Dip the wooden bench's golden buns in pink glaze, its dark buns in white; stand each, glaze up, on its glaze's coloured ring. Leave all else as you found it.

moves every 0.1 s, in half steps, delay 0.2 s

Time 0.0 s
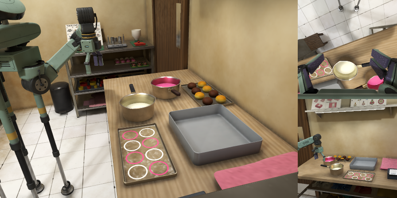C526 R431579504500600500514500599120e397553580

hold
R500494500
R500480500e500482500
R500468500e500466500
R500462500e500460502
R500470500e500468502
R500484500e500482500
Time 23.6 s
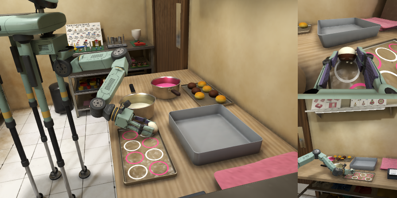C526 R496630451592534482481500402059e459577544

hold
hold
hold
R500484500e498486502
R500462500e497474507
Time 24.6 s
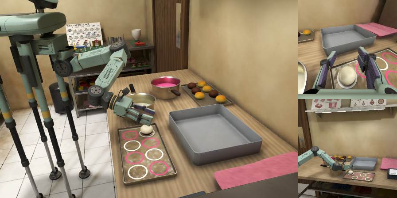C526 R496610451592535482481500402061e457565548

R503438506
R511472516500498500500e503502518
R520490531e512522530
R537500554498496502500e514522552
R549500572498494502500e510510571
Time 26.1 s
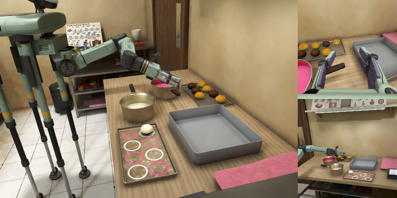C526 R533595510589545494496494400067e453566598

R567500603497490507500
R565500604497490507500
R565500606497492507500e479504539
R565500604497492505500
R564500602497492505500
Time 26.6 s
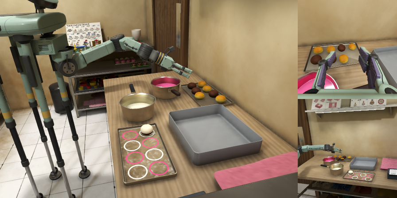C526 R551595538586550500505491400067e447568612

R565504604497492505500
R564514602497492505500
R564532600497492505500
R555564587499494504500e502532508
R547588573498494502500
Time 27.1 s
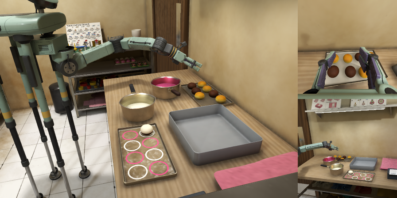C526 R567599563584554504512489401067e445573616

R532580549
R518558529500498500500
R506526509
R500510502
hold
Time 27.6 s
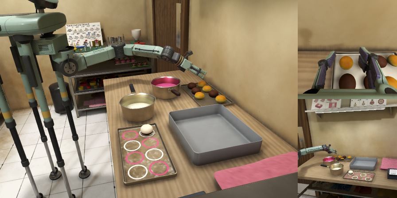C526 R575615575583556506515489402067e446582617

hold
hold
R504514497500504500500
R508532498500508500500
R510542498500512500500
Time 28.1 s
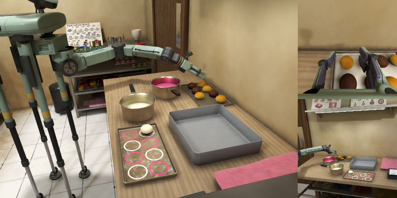C526 R575617575583556505514489402067e446583618

R512542498500514500500
R512542498500514500500
R510538498500512500500
R504530497
R502520500500502500500
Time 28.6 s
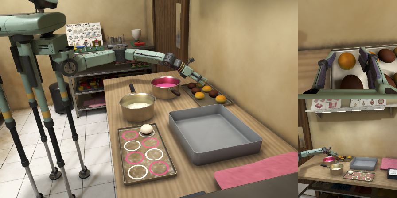C526 R578628574583556496502489401067e447590618

hold
hold
R500500500500500500479
hold
hold
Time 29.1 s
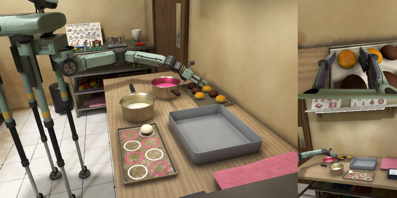C526 R578631574583556495501489401066e447591618

hold
hold
hold
hold
hold
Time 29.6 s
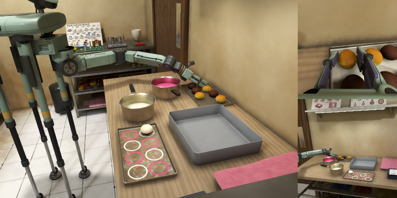C526 R578631574583556495501489401049e447591618

R500500500
hold
hold
hold
hold
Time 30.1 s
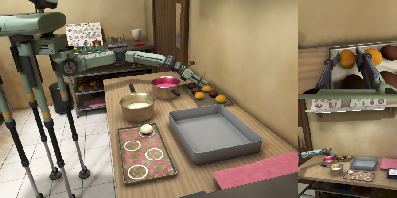C526 R578631574583556495501489401046e447591618

hold
hold
hold
R500482500
R498458498498500500500
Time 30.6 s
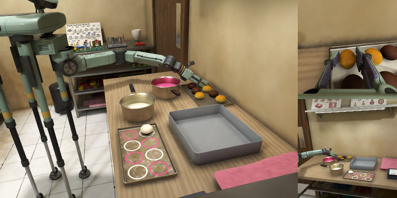C526 R578631574583556495502489401046e447591618

R493420497493498503500e496454503
R487394496485494507500e498442500
R476390490474488513500e492444502
R465402486461484522500e494452499
R451432481450474528500e494464501
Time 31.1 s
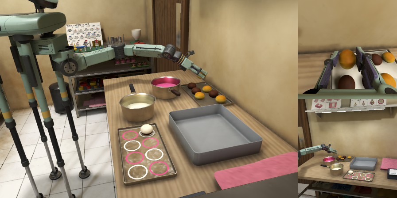C526 R575609573580560492507477403046e446580618

R443468478443464533500e493484505
R441490477440456536500e493492507
R441500477442452538500e493496507
R438502475444444537500e491492508
R439504477448438535500
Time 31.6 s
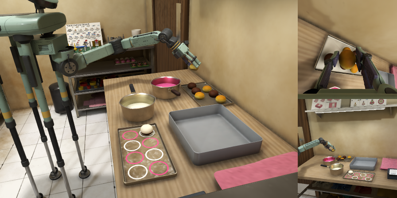C526 R560599567564574482548442434046e443575620

R441504479449432530500
R441504477448426526500e485496517
R441502477447420522500e483490518
R441502479449416520500e481488518
R441502479446412516500e483494518
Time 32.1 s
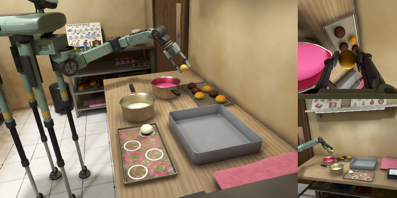C526 R544600561556581482583445510046e439573624

R441502479445408513500e483496518
R443504478446408506500e483500518
R445506478447412502500e488504512
R451516481451422501500e492512512
R459526486459436500500e497516507
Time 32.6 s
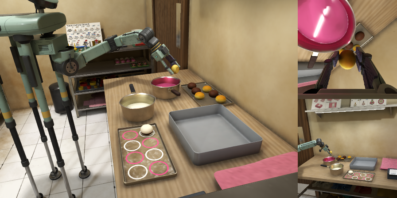C526 R528600555561579491542477588046e435572629

R471528489471454499500
R482522493484472499500
R493512497492486500500
R498506498
hold
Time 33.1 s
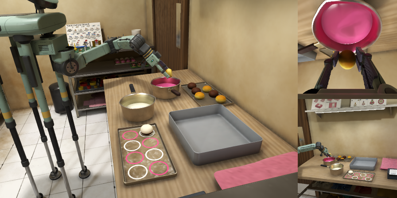C526 R521606553565576497505500600046e434576630

hold
hold
R504518499499502494500
R508536500500500488500
R515550503501500482500e492536514
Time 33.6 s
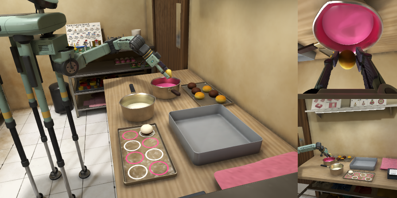C526 R521607552566575496506500600046e434577631

R519550502499500476500e490542514
R516548501498500478500e492542510
R512546498499500482500e495544507
R506536501e497534505
R500522500499500494516e497516505
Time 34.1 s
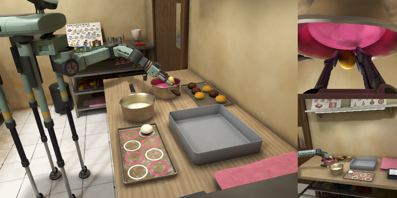C526 R525621553578562496505500600046e433588633

R500514500
R500502500500500500500
R500500500
hold
hold
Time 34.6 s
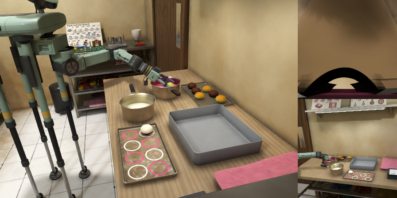C526 R525624553580560496505500600063e432591634

R498500500
R492500500
R486502501
R488502500
hold
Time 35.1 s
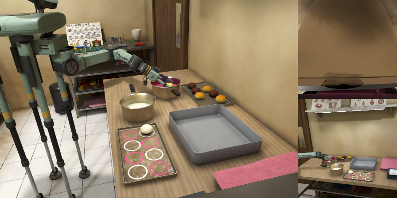C526 R524624553580560496505500600063e431591634

hold
R500500500500500500483
hold
hold
hold
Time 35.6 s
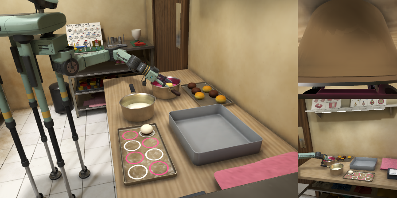C526 R523624553580560496505500600059e431591635

hold
hold
hold
hold
hold
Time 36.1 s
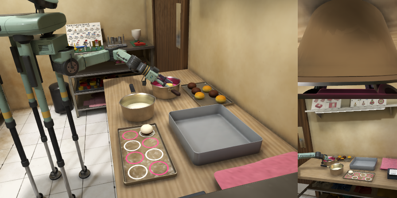C526 R523624553580560496505500600048e431591635

hold
hold
hold
hold
hold
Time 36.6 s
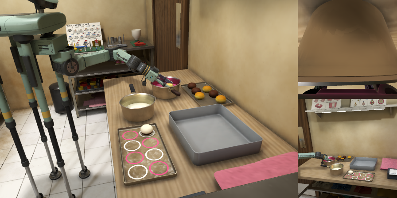C526 R523624553580560496505500600047e431591635

R500492500
R500482500
R500466500
R500452500e500470500
R500442500e500460498
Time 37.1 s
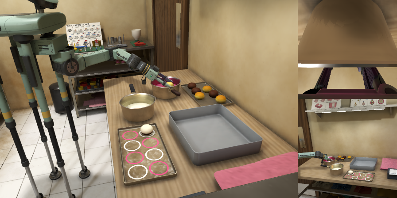C526 R523619553580560496505500600047e431589635

R500438500
R500450500502502500500
R502460500504504499500
R500476500512514498500
R500490498524526495500
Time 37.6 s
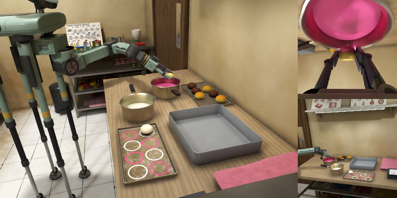C526 R523606553580560495507499600047e431581634

R500498500535538493500e478470512
R500500500547550491500
R500498498559560487500
R500498498566566481500e464448513
R500500500569566479500
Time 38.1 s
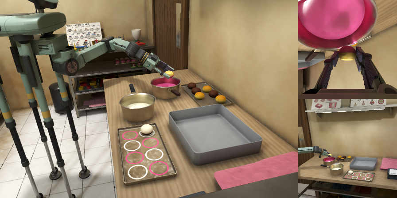C526 R523605553580558486542462582047e425573637

R500500500569562479500
R500500500571560476500e478466502
R500498500568556475500e483484505
R500500500570552472500e489498506
R500500500570548472500e495506505
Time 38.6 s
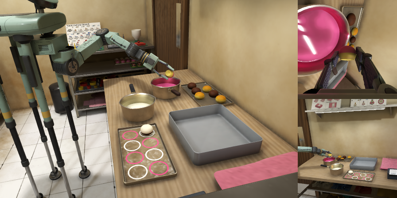C526 R523604552581553475557418509047e418562638

R500500498568542473500e498502502
R499500496570536472500e504500499
R495500483572532472500e519504490
R493500463572530474500e533506481
R488498437573528476500e554504463
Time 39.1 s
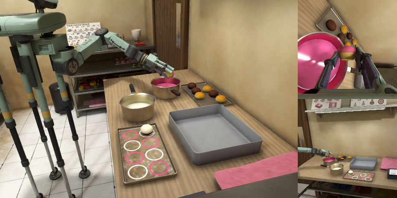C526 R523604551585548477524426437047e419562638

R481498414575526477500e571498444
R478498398570522480500e583498423
R476500385562518484500e590496405
R472500377551514488500e590508397
R472500377537512493500e577506393
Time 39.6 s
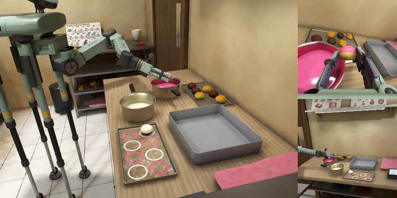C526 R518604527589543486495480402047e438562621

R473502381522510496500
R473500379510508498500
R473500379504506499500
R475500381500506500500
R473500379500506500500
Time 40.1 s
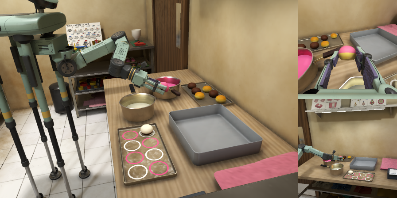C526 R510604494590542487486500401047e455563591

R472500377500506500500e517502389
R473500379500506500500
R472498377498506500500
R473504381498506500500
R473510383500506498500
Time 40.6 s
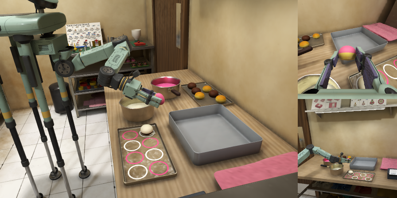C526 R503604461589542483481500402047e459565560

R476534399500506498500e488526409
R482554416498506500500e488530425
R489556441e492536447
R494540467e496530470
R497522486500502500500e498512488
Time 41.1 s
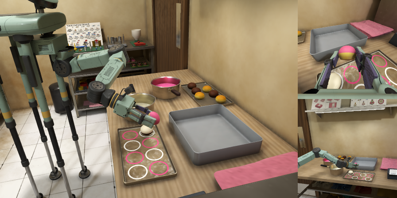C526 R497614435589542479477500403047e456573536

hold
hold
hold
R500500500
hold
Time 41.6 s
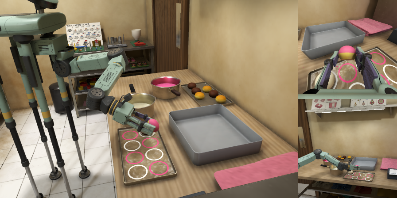C526 R497617434588542479476500403047e456575535

hold
R502514500500504498500
R504530497500506498500
R507540497499508496500
R509540494499512494500
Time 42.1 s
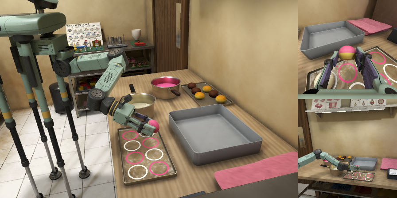C526 R497620433588541476474500403047e456576535

R507538495497512496500
R506536497497510496500
R504528497
R502518500
R500508500
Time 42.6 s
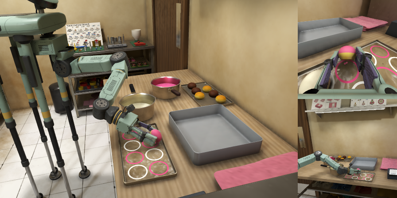C526 R499630432587537468466500406047e458582538

hold
R500500500
hold
R500500500500500500514
hold
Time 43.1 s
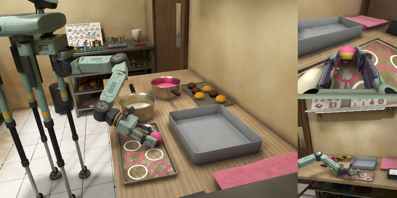C526 R499631432587537468466500406047e458583538

hold
hold
hold
hold
hold
